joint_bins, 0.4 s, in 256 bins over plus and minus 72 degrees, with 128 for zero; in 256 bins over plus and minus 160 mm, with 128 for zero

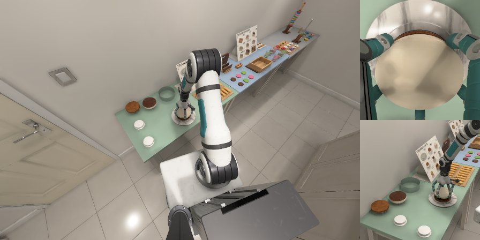R joints 6 45 103 0 31 -69, 583 -56 67, 0 0 -100, 46 89 0, 121, tips 0 -70 147, 65 -21 146, 40 55 147, -40 55 146, -66 -21 147. Torso joints 756. Base. Camera 9 164 888, 51 -17 -84, -31 -95 0

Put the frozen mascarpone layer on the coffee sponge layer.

128 129 128 129 128 127 172 128 128 128 128 128 128 128 128 128 128 128 128 128 128 128 128 128 128 128
